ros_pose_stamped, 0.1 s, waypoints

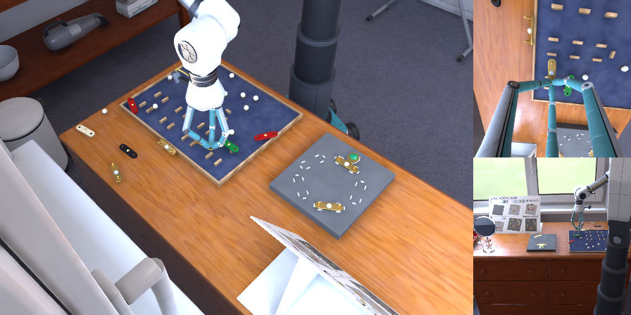R 343 -527 53, 1 0 -100, 4 100 0, 0, tips 0 -7 199, 5 3 199, -5 3 199. Base. Camera 998 -736 837, -58 24 -78, 42 91 -3
pose: {position: {x: 0.3429, y: -0.5270, z: 0.0531}, orientation: {x: 0.018, y: 1.000, z: -0.002, w: 0.003}}
gripper: {position: 0.0004}
thumb: {thumb_x: 0.0000, thumb_y: -0.0073, thumb_z: 0.1991}
index: {index_x: 0.0054, index_y: 0.0034, index_z: 0.1994}
middle: {middle_x: -0.0052, middle_y: 0.0034, middle_z: 0.1990}
base: {forward: 0.0000, left: 0.0000, turn_left: 0.000}

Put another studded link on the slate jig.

pose: {position: {x: 0.4066, y: -0.4875, z: 0.0741}, orientation: {x: 0.130, y: 0.991, z: 0.007, w: 0.024}}
gripper: {position: 0.0000}
thumb: {thumb_x: 0.0000, thumb_y: -0.0009, thumb_z: 0.1970}
index: {index_x: -0.0037, index_y: -0.0022, index_z: 0.1957}
middle: {middle_x: 0.0031, middle_y: -0.0012, middle_z: 0.1954}
base: {forward: 0.0000, left: -0.0007, turn_left: -0.001}
